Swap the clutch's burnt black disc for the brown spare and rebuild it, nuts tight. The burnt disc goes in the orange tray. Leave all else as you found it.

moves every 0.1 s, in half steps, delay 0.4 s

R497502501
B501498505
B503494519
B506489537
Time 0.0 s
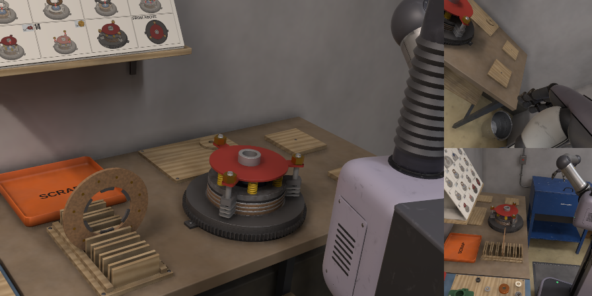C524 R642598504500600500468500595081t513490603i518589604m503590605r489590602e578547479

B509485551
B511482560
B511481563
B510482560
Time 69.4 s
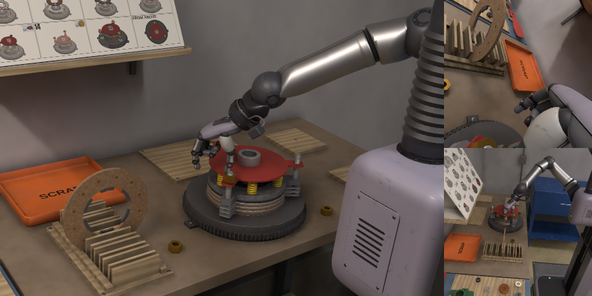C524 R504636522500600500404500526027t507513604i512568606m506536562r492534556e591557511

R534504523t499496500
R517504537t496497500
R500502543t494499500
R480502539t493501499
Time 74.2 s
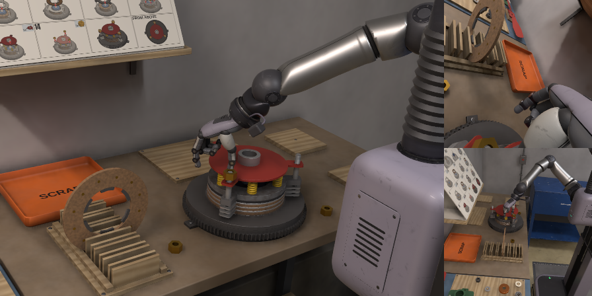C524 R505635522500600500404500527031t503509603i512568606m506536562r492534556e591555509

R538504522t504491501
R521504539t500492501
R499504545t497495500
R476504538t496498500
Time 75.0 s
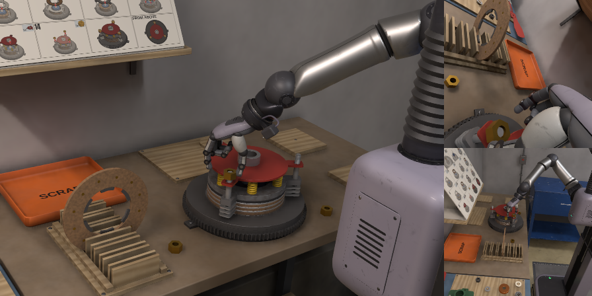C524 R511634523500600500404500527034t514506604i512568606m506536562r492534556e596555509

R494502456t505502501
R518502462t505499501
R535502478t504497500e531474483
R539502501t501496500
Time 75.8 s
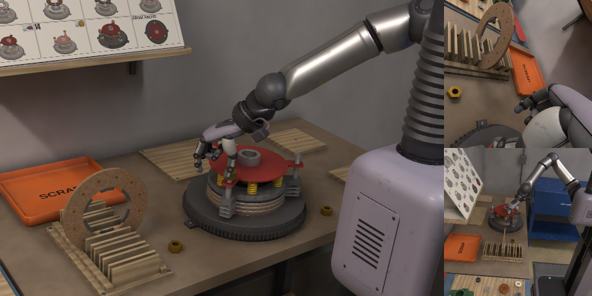C524 R509634516500600500404500527028t515512605i512568606m506536562r492534556e593551506

hold
R500502500t499501500
hold
hold
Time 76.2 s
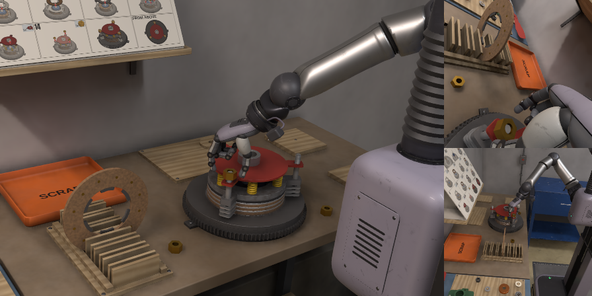C524 R515634518500600500404500527030t514510605i512568606m506536562r492534556e599551507

R497502501500512500500
R497502501498528499500e477458467
R497504501498548499500e470456464
R496504500498562499500
R495502502500572500500
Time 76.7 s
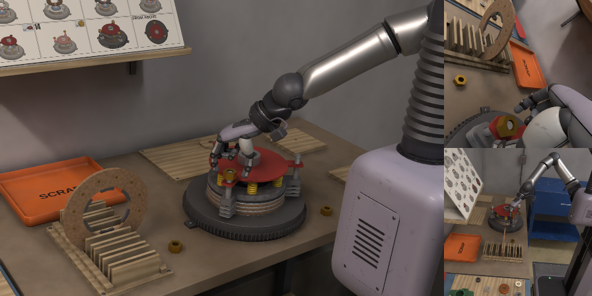C524 R515634518500600500404500528029t513510605i512568606m506536562r492534556e598550506

R495500502502584501500
R496502500500594500500
R496502500499600502500
R496504500499602502500e433488468
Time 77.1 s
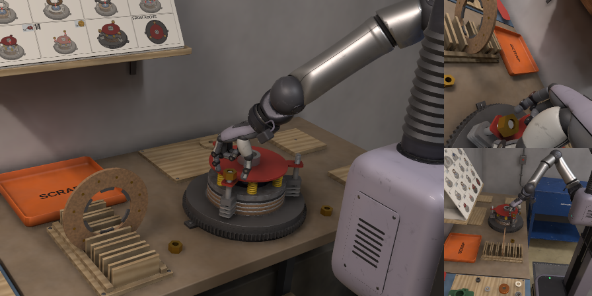C524 R515634518501600499419501558029t513510605i512568606m506536562r492534556e592545501

R497504501500604500500
R498504499501592498500
R496504498501560498500
R498504499500528500500
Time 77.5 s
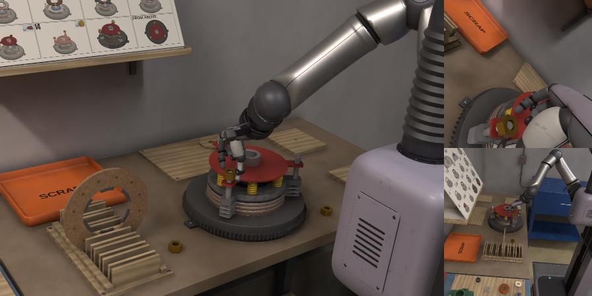C524 R515634518500600499464501593029t513510605i512568606m506536562r492534556e581543497

hold
R499502502500502500500t499505500i500495500
hold
Rt500505500i500494500
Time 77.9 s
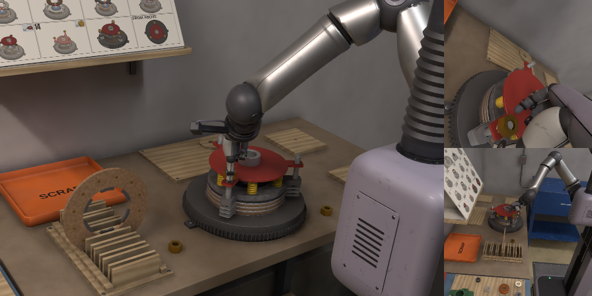C524 R515634518500600500505500600029t513510605i512568606m506536562r492534556e572544493

Rt500505500i500493500
Ri500494500
Rt500504500i500493500
Rt500505500i500493500
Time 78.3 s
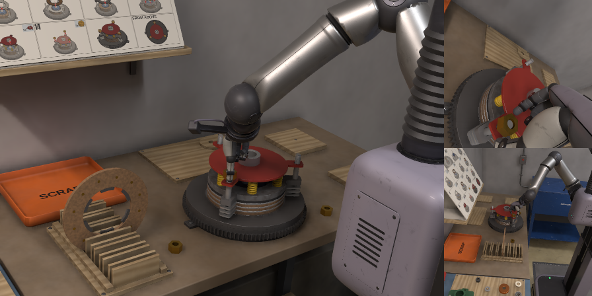C524 R515634518500600500506500600023t512515605i512563606m506536562r492534556e572544493

Rt500505500i500497500
Rt500505500
Rt500505500
Rt500504499i501491498
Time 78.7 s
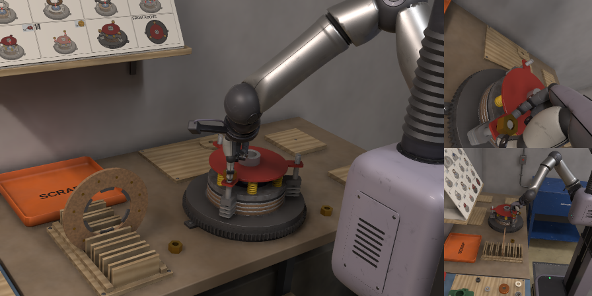C524 R515634518500600500506500600014t512520605i512557606m506536562r492534556e572544493

Rt501509497i503484496m500500498r500500498
Rt502515495i504479493m500500497
Rt502516495i504479493r500500497
R496504500500486500500m500500497e520496504
R496502500500448500500t502516495i501480493r500500498
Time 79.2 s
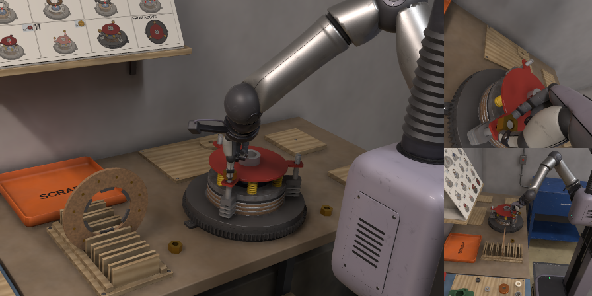C524 R515634518500600500506500600010t513523605i513556606m506536562r492534555e572544493

R496502500500406500500t503516495m500500497r500500498
R497502501500380500500t505516495r500500498e601496533
R500502500500374500500
R500504500500388500500t503517494i503482493m500500497r500500498
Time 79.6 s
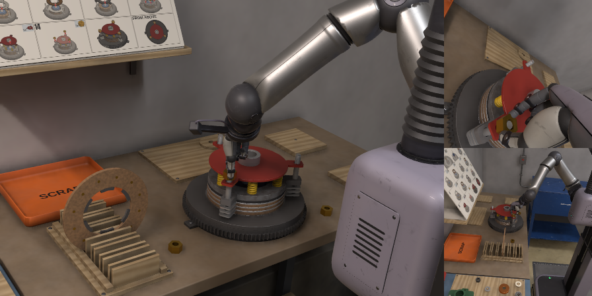C524 R515634518500600500496500600009t511524604i515554606m506536558r492534552e574544494

R498504499500402500500
R498502499500416500500e538494498
R497490501502444501500m500501499r500501499
R497480501501472503500
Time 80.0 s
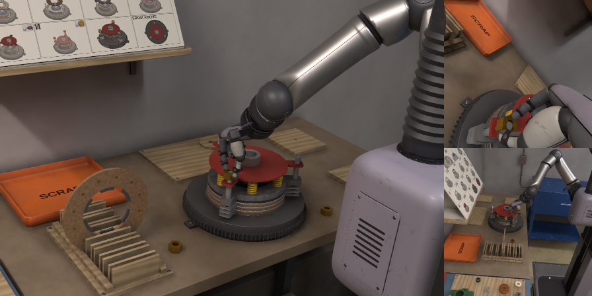C524 R515634518501600499426501568010t514523604i512554606m506536555r492534549e589545500

R497472501
R497470501r500501499
R497480503
hold
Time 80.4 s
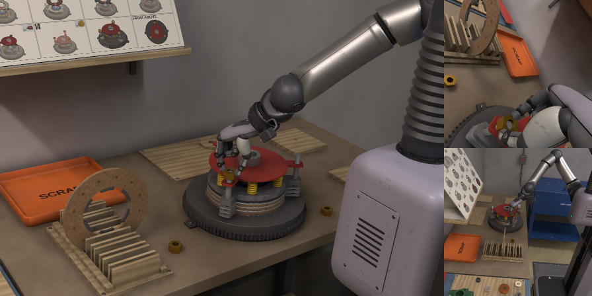C524 R515633518500600500409500542010t514524604i512554606m506537553r492534548e594544501

hold
R497502501t500517495r500501499
hold
hold
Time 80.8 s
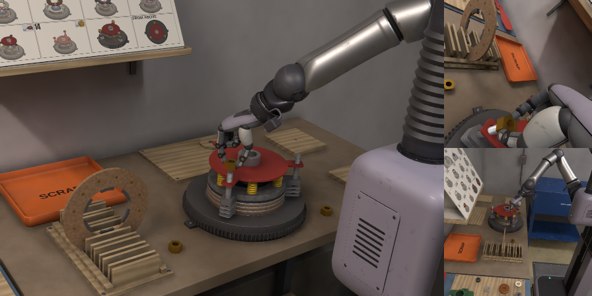C524 R515628518500600500409500541010t514523604i513554605m506537553r492535547e597544500

hold
R493500480
R488498456
R483500426501498498500
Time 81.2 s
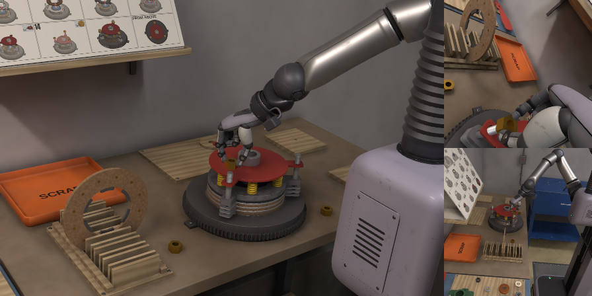C524 R515628518500600500409500541010t513523604i513554605m506537553r492536547e597544500

R482510408
R484542418e461484475
R488578439
R490606466497500501500
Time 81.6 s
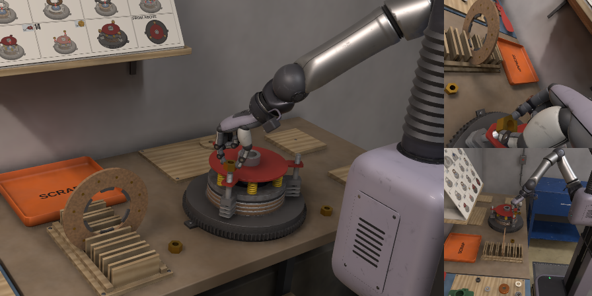C524 R514628512500600500409500541010t513523604i513554605m506537553r492536547e594540496

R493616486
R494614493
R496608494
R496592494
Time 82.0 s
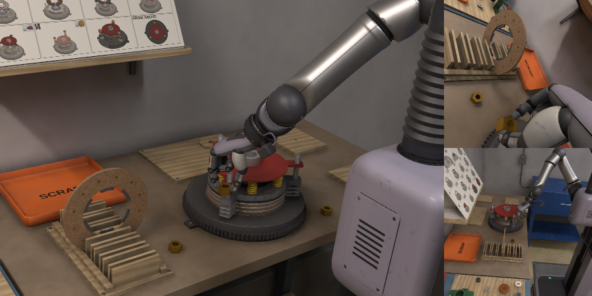C524 R512641500501600500409501541010t513523604i513554605m506537553r492536547e586544499

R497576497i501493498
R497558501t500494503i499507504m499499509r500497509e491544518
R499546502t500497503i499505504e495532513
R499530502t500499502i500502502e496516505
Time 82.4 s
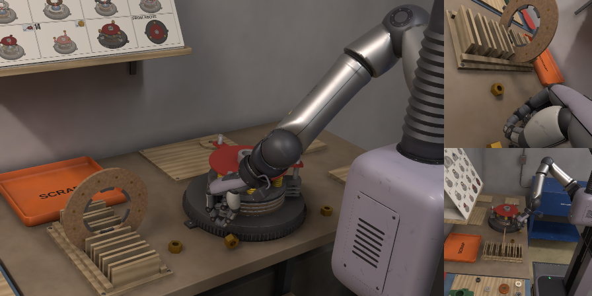C524 R512657498500600500409501540000t513534602i515542602m506537553r492536547e582562511

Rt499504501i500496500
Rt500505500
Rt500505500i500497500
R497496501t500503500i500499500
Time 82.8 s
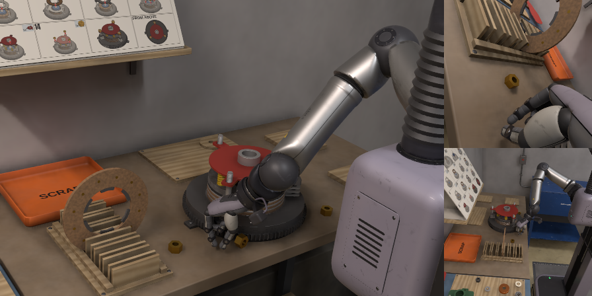C524 R512665498500600500409500540000t513531604i514546606m505536562r492533555e580569514

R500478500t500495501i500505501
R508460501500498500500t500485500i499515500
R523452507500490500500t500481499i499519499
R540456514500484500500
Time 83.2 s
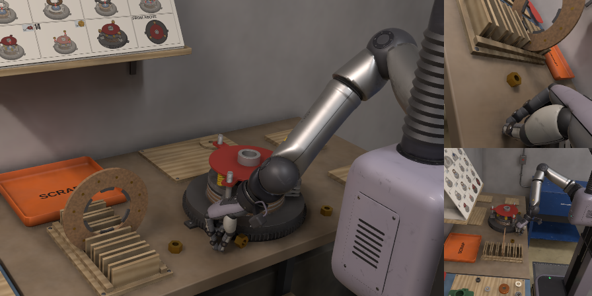C524 R512665498500600500409500540000t513534605i514545606m505536562r492533555e580569514

R548464520500480500500
R545474521501480498500i500504500
R529486514
R512496507
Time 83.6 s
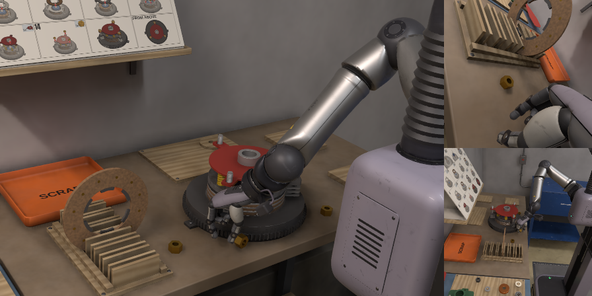C524 R515657499500600500407500536019t512517605i513561605m505536562r492533555e586562512

R501502503500498500500
hold
hold
hold
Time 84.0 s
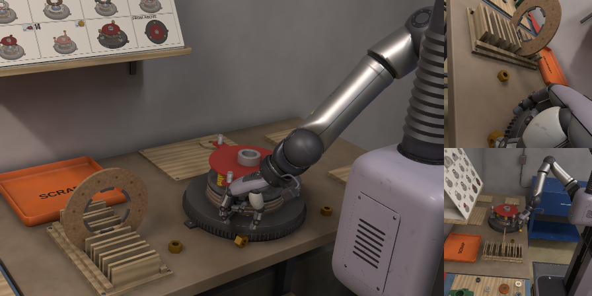C524 R522654502500600500404500528024t512515604i513565605m505536562r492533555e594558511

hold
hold
R498502499
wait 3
R496506500510510496500t500502500i499498500
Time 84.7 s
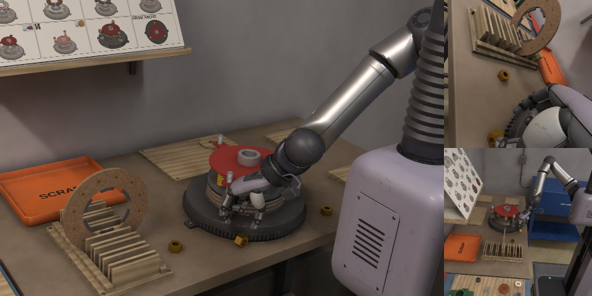C524 R522654502500600500404500528024t512514604i513565605m505536562r492533555e594558511

R494508498520518493500t500506500i499495500e465488490
R492510494528524490500t500505500i500495500e443486485
R490510494532526490500t500504500i500495500
R490510494535528488500t501503499i501495499
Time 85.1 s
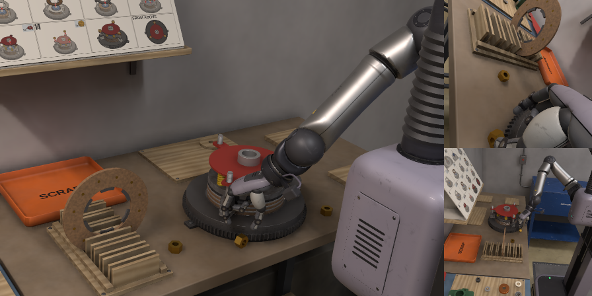C524 R522654502501600502404500529023t512515604i513564605m505536562r492533555e594558511

R490510494535528488500t500501500i500497500
R490510494535528488500t500504499i500495499
R490512494532526490500t500500501i499500500
R491512496532526490500t500504500i500495499r500500499
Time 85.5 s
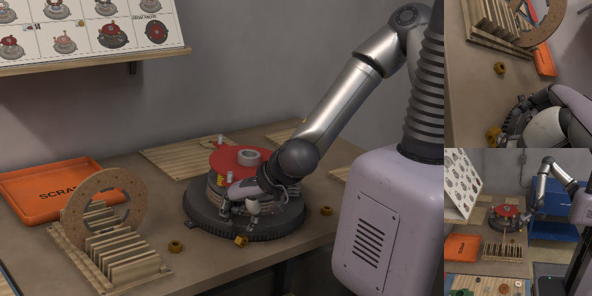C524 R521655501508598519410499543015t513520604i513559605m505536562r492533555e582557508

R494516498530524491500t500499501i500502501r500501500
R498518504523518492500
R501522507513510495500r500500501
R505524513
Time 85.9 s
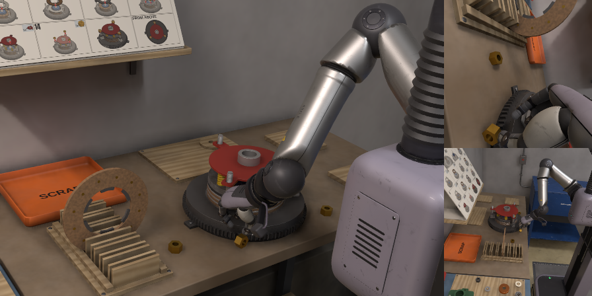C524 R520656501519591536418495557011t513522604i513556605m505536562r492533555e566558503

R507524514t500499500
R507524516
R505524515
R504518510
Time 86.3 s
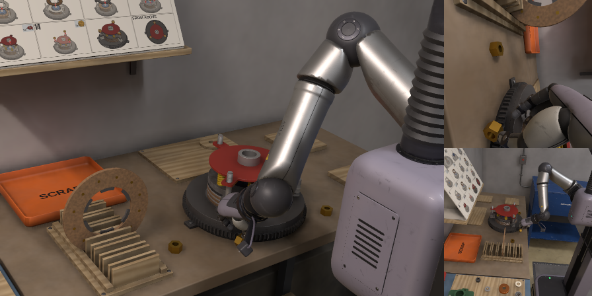C524 R521659502526586544422491563013t513522605i513558606m505536562r492534556e558561499

hold
hold
hold
Rt500505500i500494500
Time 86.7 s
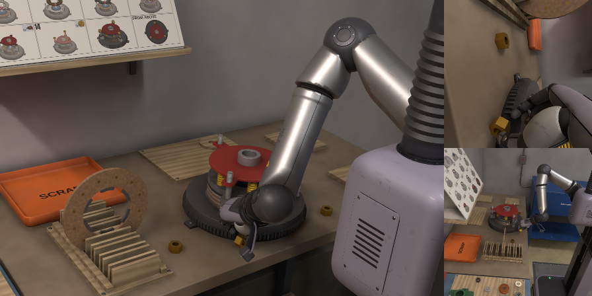C524 R522662504526586544422491563014t513521605i513558606m505536562r492534556e557564501

Rt500506500i500493500
Ri500493500
Rt500505500i501493500
Rt500505500i501493500
Rt500503499i501495498
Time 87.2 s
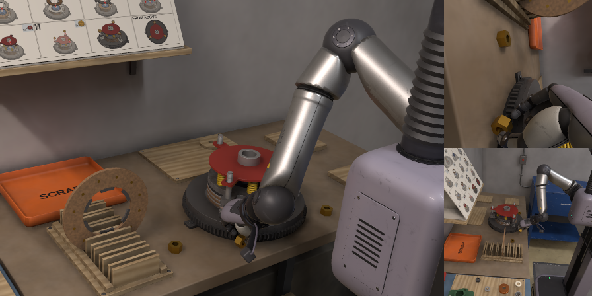C524 R522662504526586544422491562010t513523605i513555606m505536562r492534556e558564501

Rt501509497i502489496m500500499r500500498
Rt502516494i503483493m501500497
Rt502519493i503483493r500500497
Rt502519493i502481492m500500497
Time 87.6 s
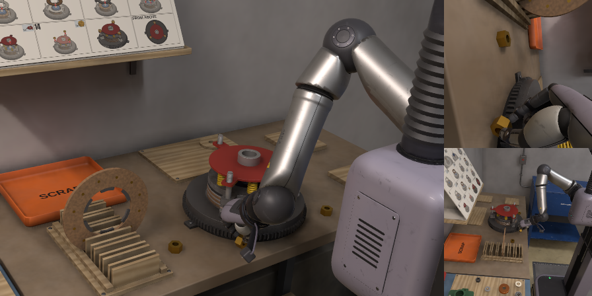C524 R522662504526586544422491562004t513527605i513550607m505536562r492534556e558564501

Rm500500497r500500498
Rt505517494r500500498
hold
Rt507517494m500500497r500500498
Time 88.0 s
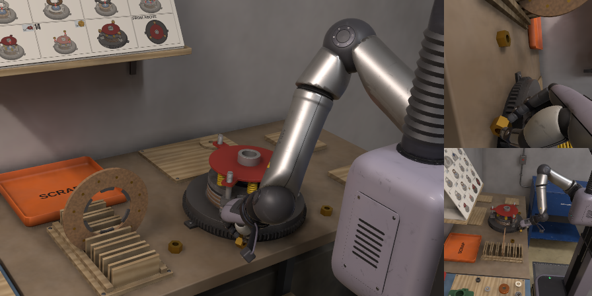C524 R522662504526586544422491562002t512529604i518549606m506536559r492534553e558564501

R497504501
R496500494t508518494r500500498
R490496487500502500500
R483496478503510503500m500501499r500501498
